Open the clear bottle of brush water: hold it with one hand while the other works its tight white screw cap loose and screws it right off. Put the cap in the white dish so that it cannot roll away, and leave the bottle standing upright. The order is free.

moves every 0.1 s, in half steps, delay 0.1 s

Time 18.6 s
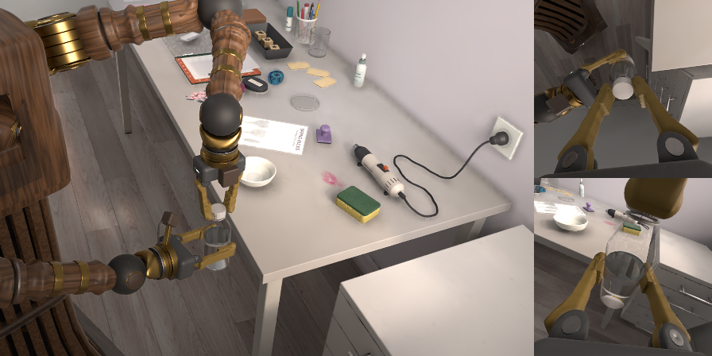C538 R491693446575518564565500424051e387649382 L488673444500600500585500553030e478599520

L497500503500452500500
L497500503500428500500
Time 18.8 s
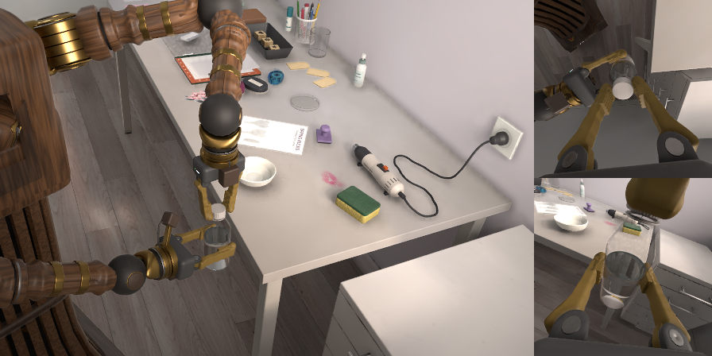C538 R491693446575517564565500424051e388649383 L488673444500600500579500561030e478599520

L497500503500400500500
L497500503500380500500
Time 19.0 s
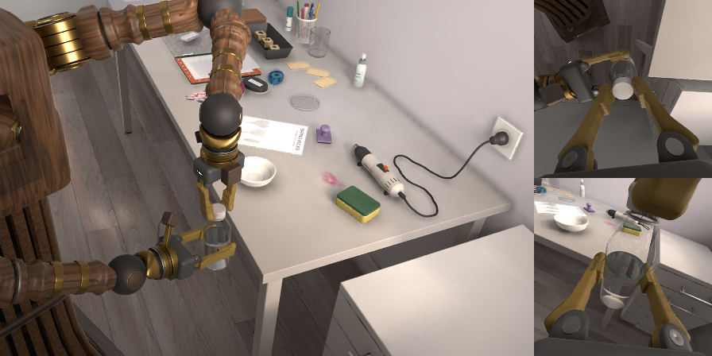C538 R491693446575517564565500424051e388649382 L488672444500600500563501578030e478598520

L497502503500364500500
L497502503500358500500
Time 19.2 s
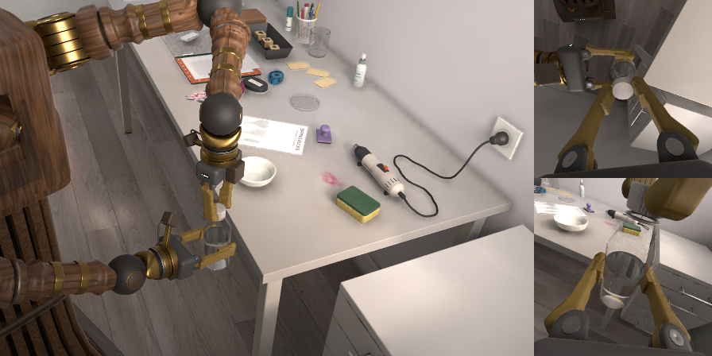C538 R491693446575517564565500424051e387649382 L488672444500600499533501595030e478597520

L497502503502356501500
L497500503502354501500e505498466
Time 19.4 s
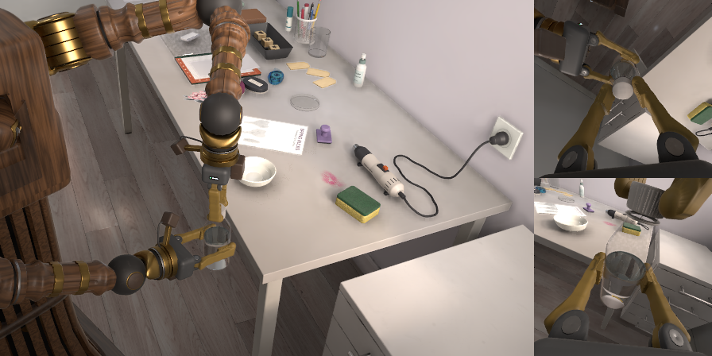C538 R491693446575517564565500424051e387649382 L488672444500600499504501600030e478597520

L497500503502354501500
L496500505502354501500
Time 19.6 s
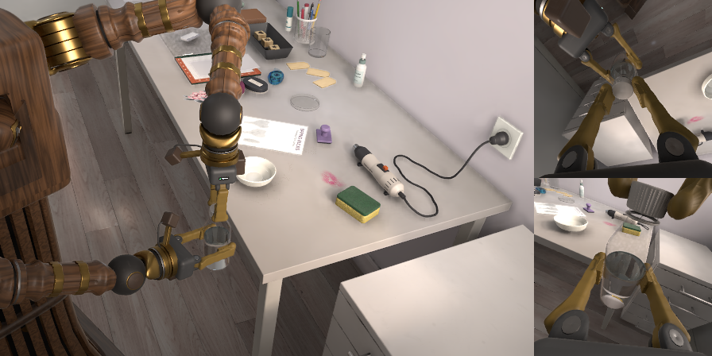C538 R491693446575517564565500424051e387649383 L488672444500600499457501590030e477596519

L496502505502354501500
L496502505502354501500
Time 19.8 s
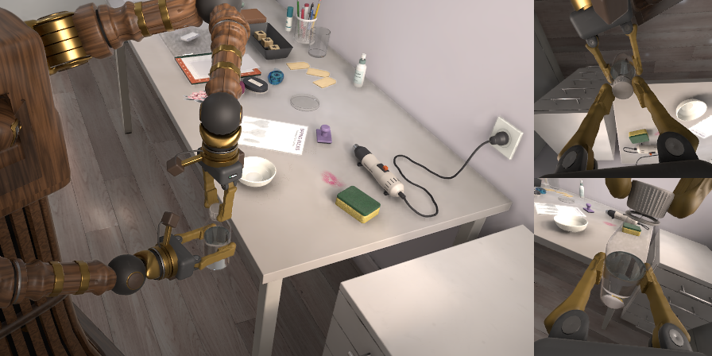C538 R491693446575517564565501424051e387649383 L488672444500600499425501567030e477595519

L497500503502354501500
L497500503502354501500
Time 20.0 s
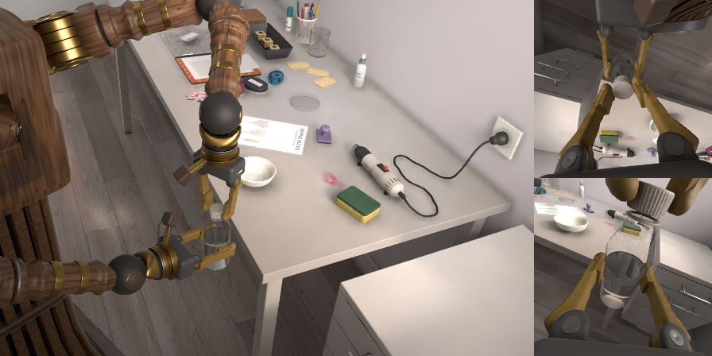C538 R491693446575517564565501424051e387649383 L488672444500600499406500533030e477593519

L497500503502354501500
L497500503502354501500
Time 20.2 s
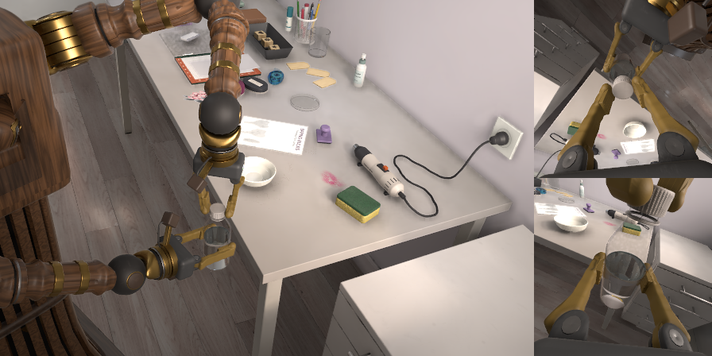C538 R491693446575517564565501424051e387649383 L488672444500600499400500504030e477593519

L496500505502354501500
L497500503502354501500
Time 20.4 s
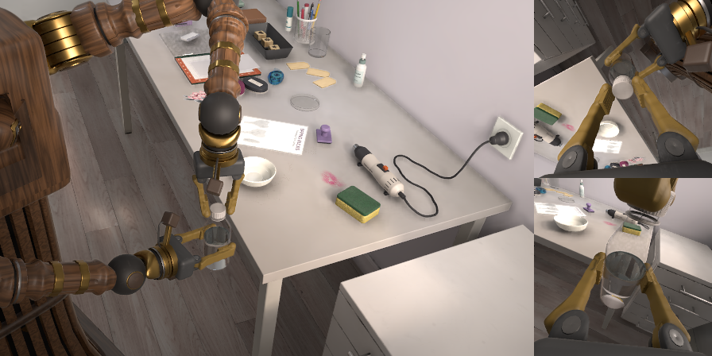C538 R491693446575518564565501424051e388648383 L488672444500600499410500457030e476590518

L497500503501354503500e502496463
L497500503499354502500
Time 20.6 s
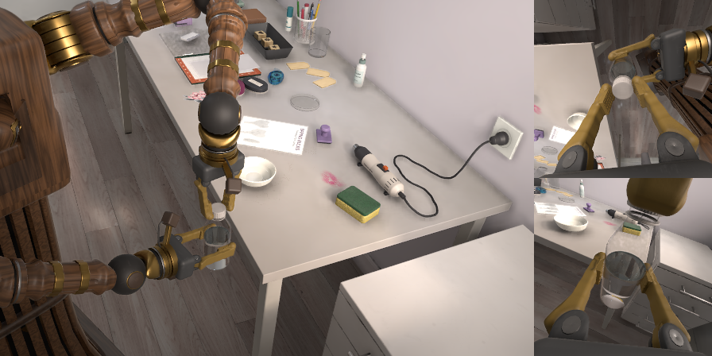C538 R491693446575518564565501424051e388648383 L488672444500600500426500432030e476589517

L499500504500354500500
L497500503500356500500
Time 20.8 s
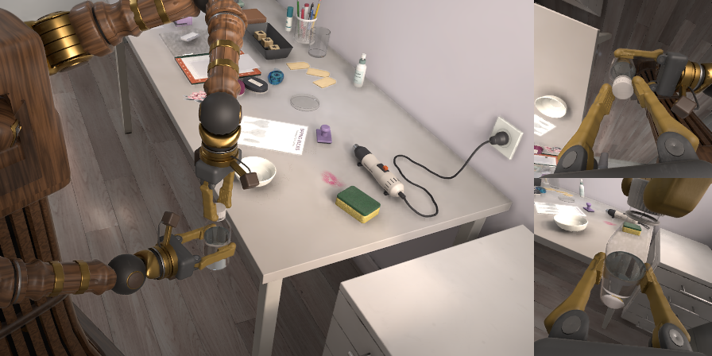C538 R491693446575518564565501424051e388648382 L488672444500600499458500409030e475588517

L497500503500356500500
L497500503500354500500
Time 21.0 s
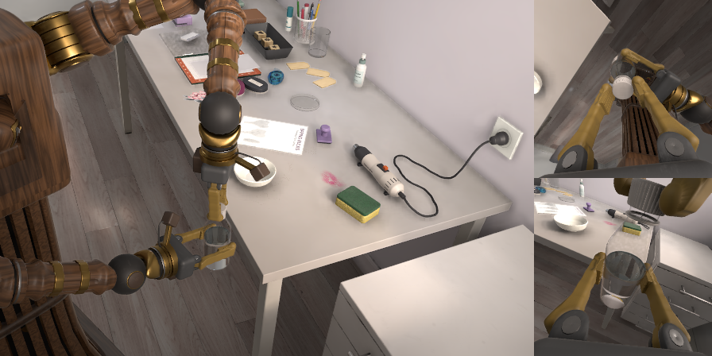C538 R491693446575518564565500424051e388649382 L488672444500600499505499400030e474586516

L499500504500354500500
L499500504502354501500
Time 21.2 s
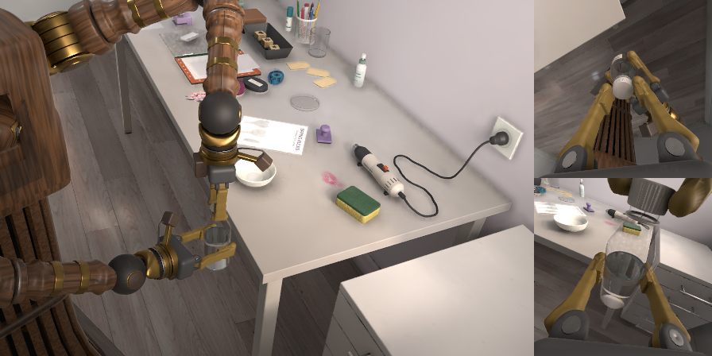C538 R491693446575518564565500424051e387649382 L488672444500600499543499410030e473584515

L499500504500354500500
L499500504500360500500
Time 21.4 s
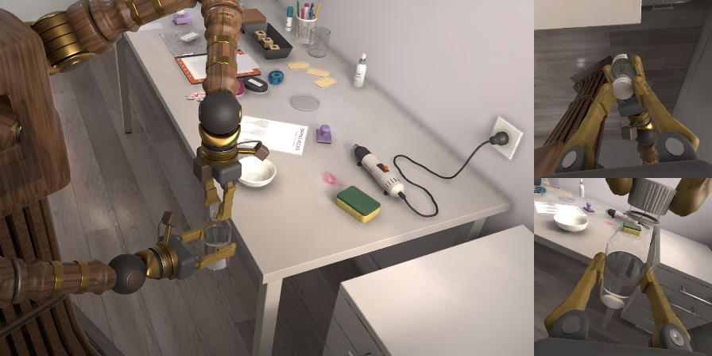C538 R491693446575518564565500424051e388649382 L488672444500600500574500433030e472581513

L499496504500398500500
L497492503500440500500
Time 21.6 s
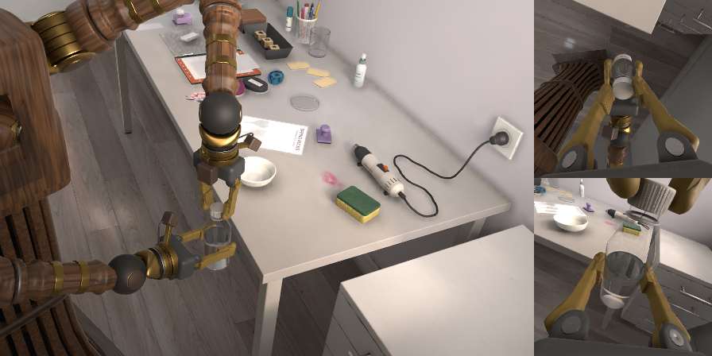C538 R491693446575518564565500424051e388649382 L488672444500600500592500461030e471579512

L499492504
L497492503
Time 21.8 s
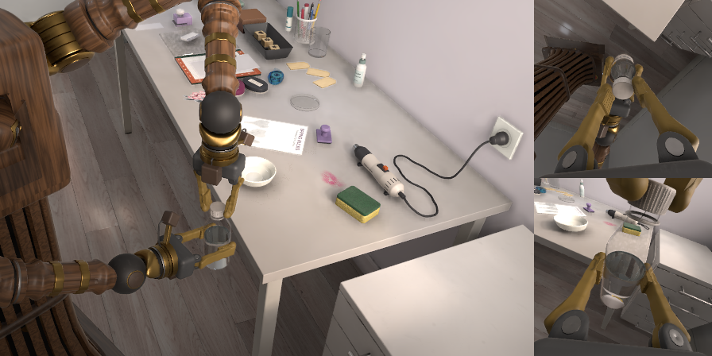C538 R491693446575517564565500424051e388649382 L488671444500600500595500470030e471579512

hold
hold
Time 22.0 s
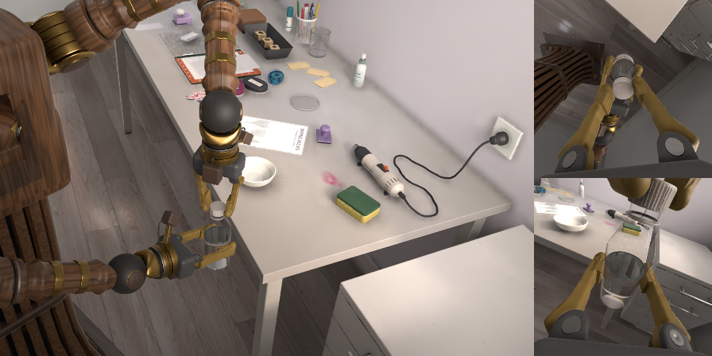C538 R491693446575518564565500424051e387649382 L488671444500600500596500472030e471578512

hold
hold
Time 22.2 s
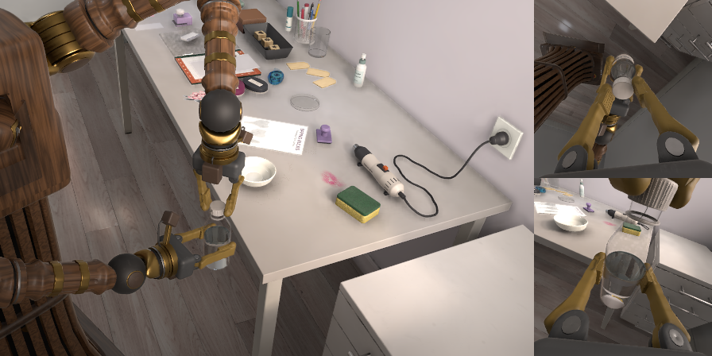C538 R491693446575518564565500424051e387649382 L488671444500600500596500472030e471578512

L497490503
L498482506
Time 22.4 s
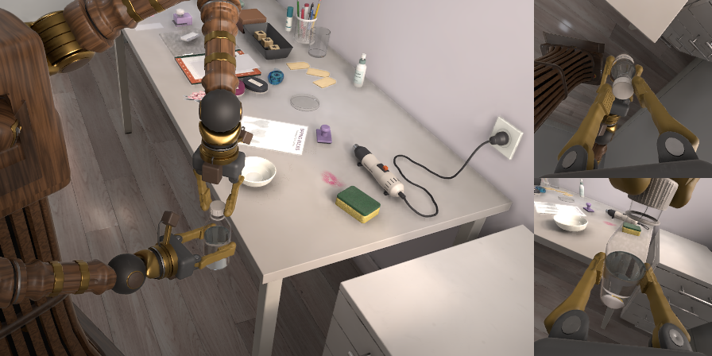C538 R491693446575518564565500424051e387649382 L488671444500600500596500472030e471578512

L501470517500508500500
L505466535500518500500
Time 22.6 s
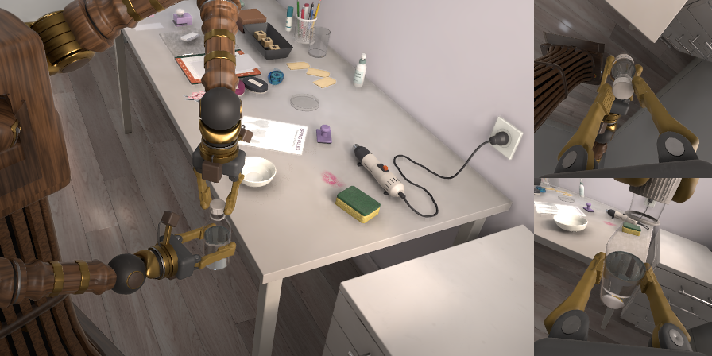C538 R491693446575518564565500424051e387649382 L488669444500600500596500471030e470577513

L514472566500538500500
L521486594500556500500e509540573
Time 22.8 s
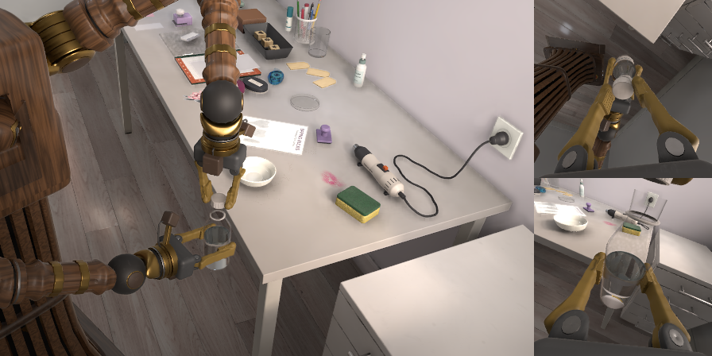C538 R491693446575518564565500424051e387649382 L489666448500600499593500464030e470578518

L525508614502576501500
L526528623503590499500
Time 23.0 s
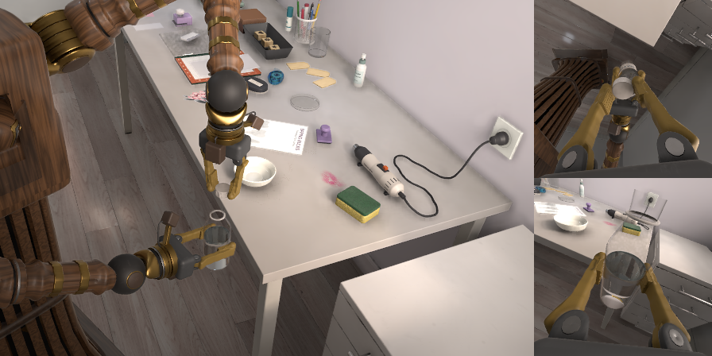C538 R491693446575518564565500424051e387649382 L490666454500600499588500452030e470579522

L525546627503600499500
L527554627503604499500
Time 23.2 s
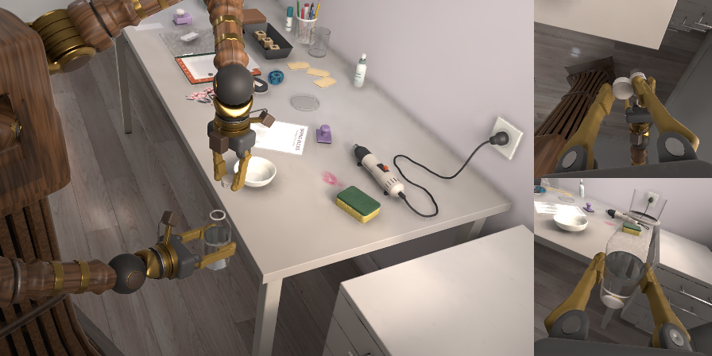C538 R491693446575518564565500424051e387648382 L493668463500600499573500432030e470584532

L526558631503608499500
L525558633503608499500
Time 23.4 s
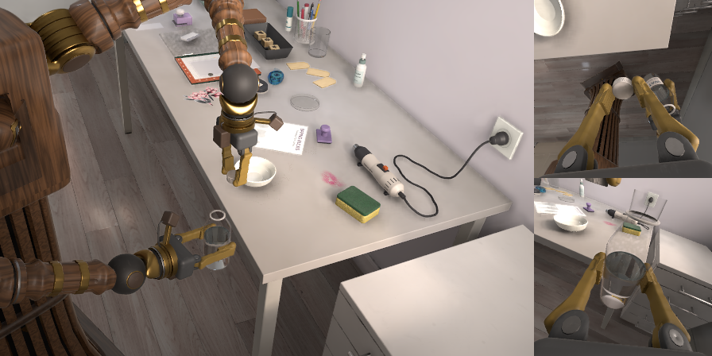C538 R491693446575518564565500424051e387648382 L496674475500600499545499410030e468595546

L523560634502608501500e474604578
L523560634502610501500
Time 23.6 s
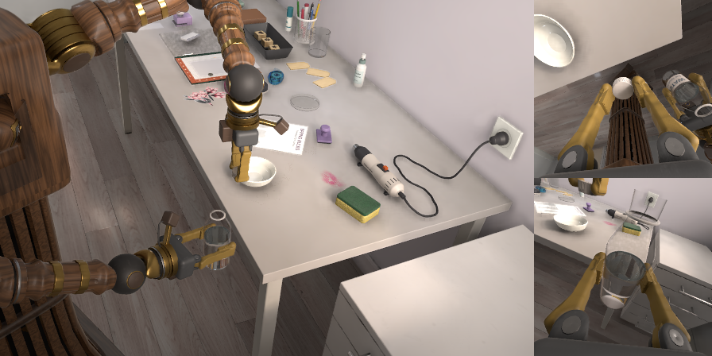C538 R491693446575518564565500424051e387648382 L498679485500600499516499401030e464605555

L523560632502610501500
L522560630501610498500
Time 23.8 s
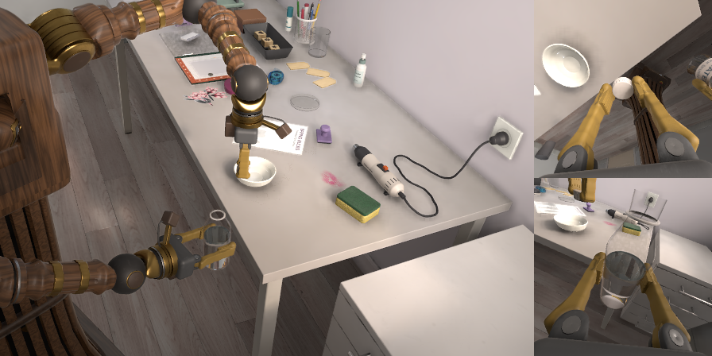C538 R491693446575518564565500424051e387648382 L500684494499600499486499401030e460619562

L521560625501610498500
L520562623501606498500
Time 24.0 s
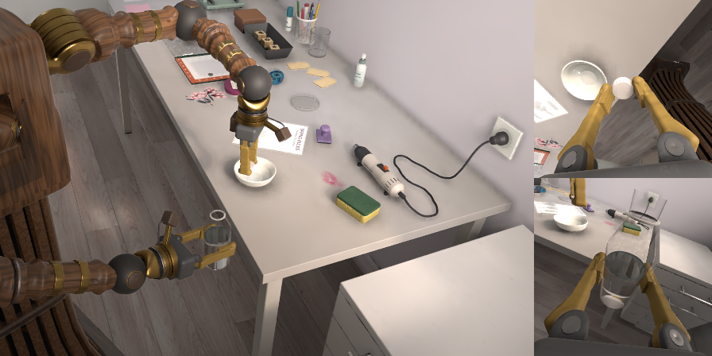C538 R491693446575518564565500424051e387648382 L502687501500600499465499406030e457626564

L518562611503596499500
L515560594503582499500
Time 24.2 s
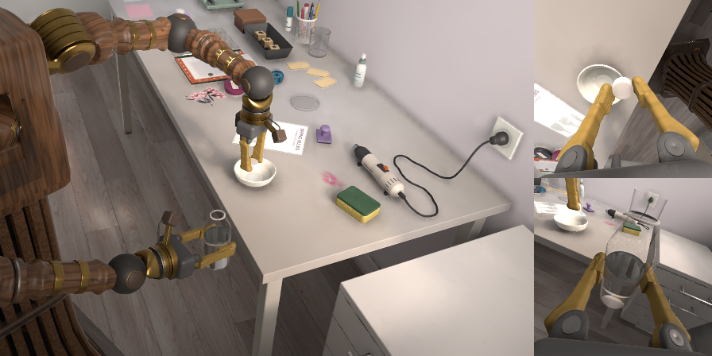C538 R491693446575518564565500424051e387648382 L504693511500600499440499420030e451636568

L512550571501564498500e502494501
L507538549500544500500e513490494
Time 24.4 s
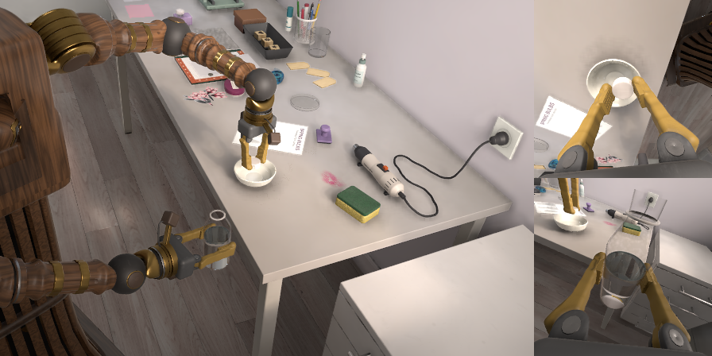C538 R491693446575518564565500424051e387648382 L506699520500600500422500438030e446640570

L501522528500526500500
L497510514
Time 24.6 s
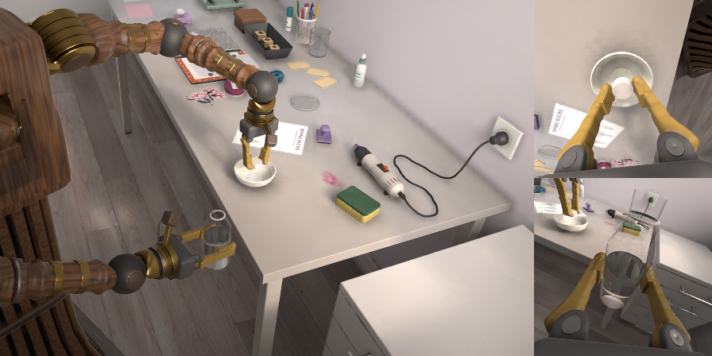C538 R491693446575518564565500424051e387648382 L507701522499600500416499445030e445641571

hold
hold
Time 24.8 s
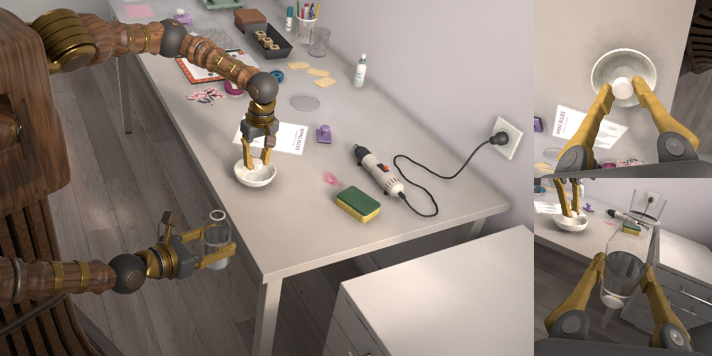C538 R491693446575518564565500424051e387648382 L507702523500600500415500447030e444641571

hold
hold
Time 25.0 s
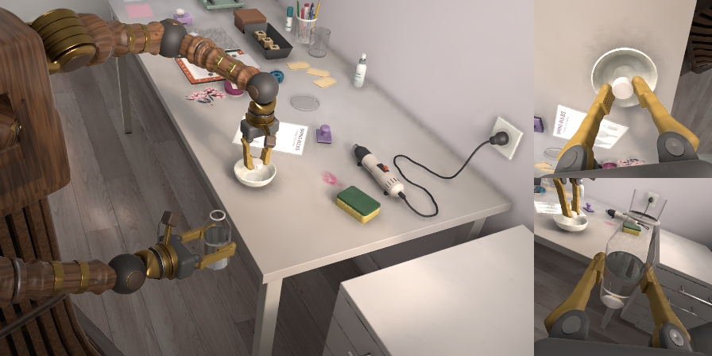C538 R491693446575518564565500424051e387648382 L507702523500600500415500447030e444641571

L494500500
L492504499
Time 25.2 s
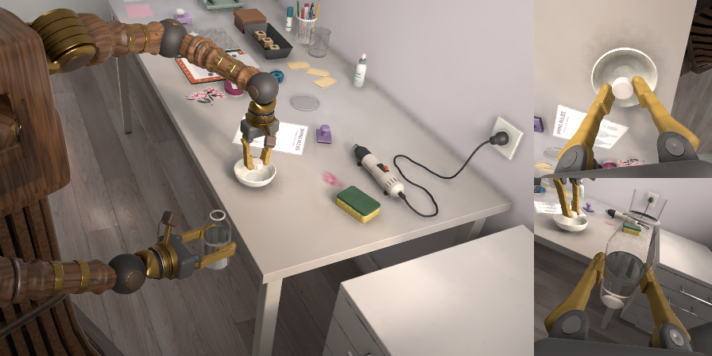C538 R491693446575518564565500424051e387648383 L507702523500600500415500447030e444641571

L492508497
L492510497
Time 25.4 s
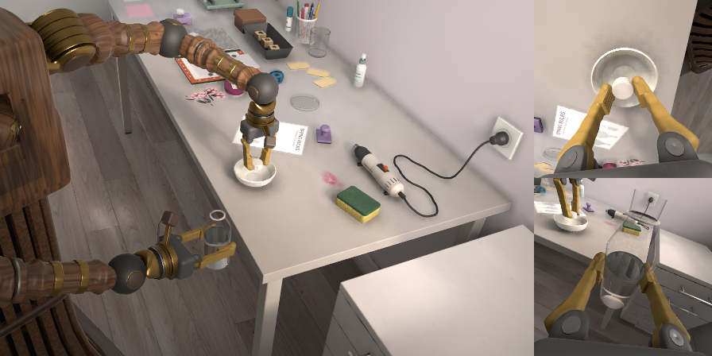C538 R491693446575518564565500424051e387648383 L507703523500600500415500447030e444641571

L492512497
L492512499
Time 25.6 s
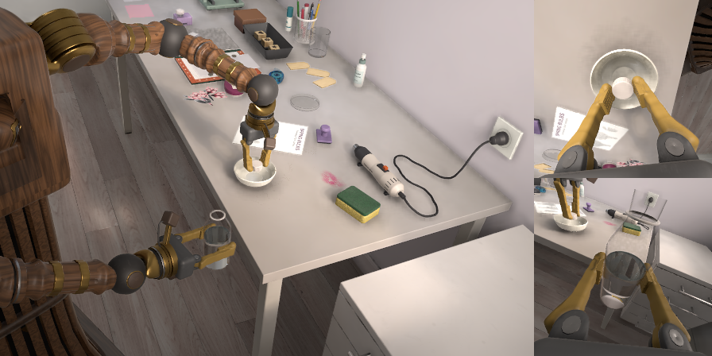C538 R491693446575518564565500424051e387648383 L507704523500600500415500447030e445641570

L492512499
L492512499498502499500
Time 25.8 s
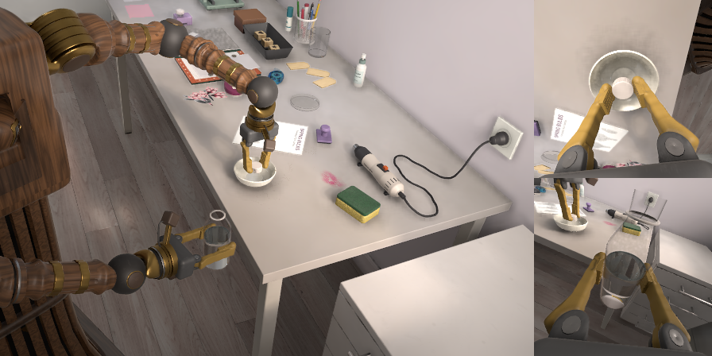C538 R491693446575518564565500424051e387648383 L507705523500600500415500447030e445641570

L492512499
L492512499
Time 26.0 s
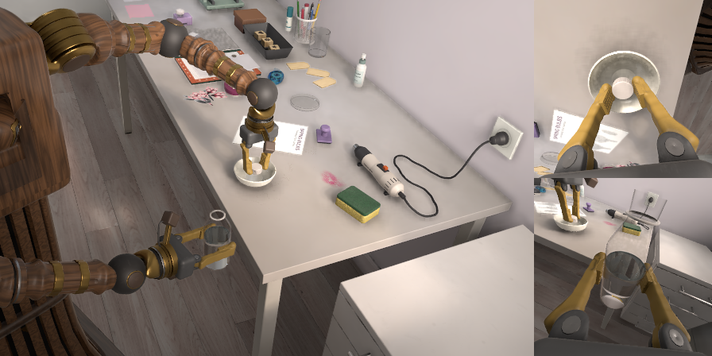C538 R491693446575518564565500424051e387648383 L507706523500600500415500447030e445641570

L492512499
L492512499
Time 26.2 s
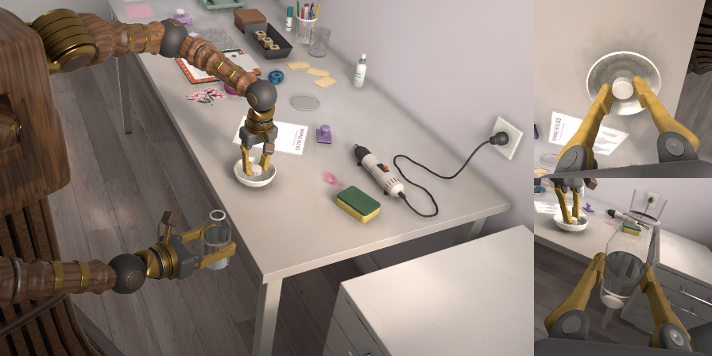C538 R491693446575518564565500424051e387648383 L507707523500600500415500447030e445641570

L492510499
L491512501
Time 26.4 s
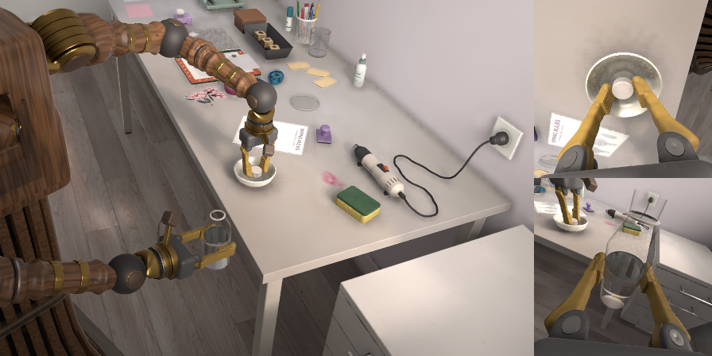C538 R491693446575518564565500424051e387648383 L507708523500600500415500447030e445641570

L491512501
L491512501
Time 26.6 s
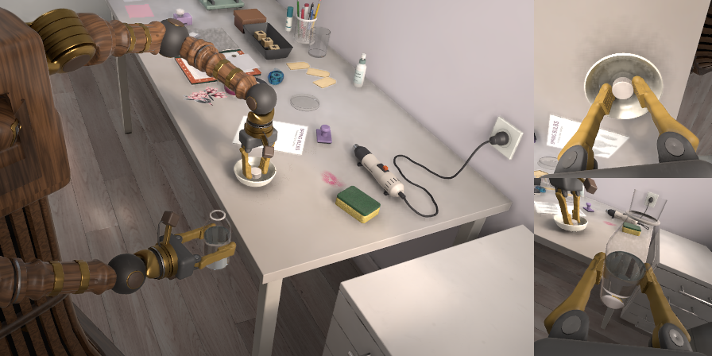C538 R491693446575518564565500424051e387648383 L507709523500600500415500447030e445641570

L491510501
L491512501
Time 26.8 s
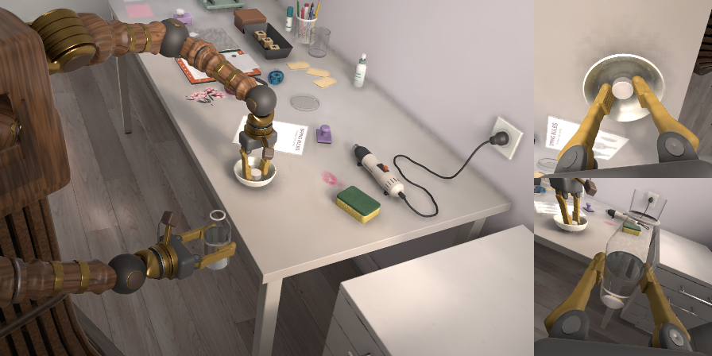C538 R491693446575518564565500424051e387648383 L507710523500600500415500447030e445640570

L492512499
L491496501
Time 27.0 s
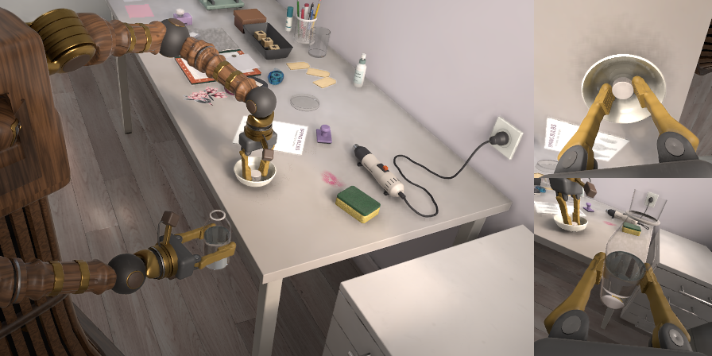C538 R491693446575518564565500424051e387648383 L507711523500600500415500447030e445640570

L491496501
hold
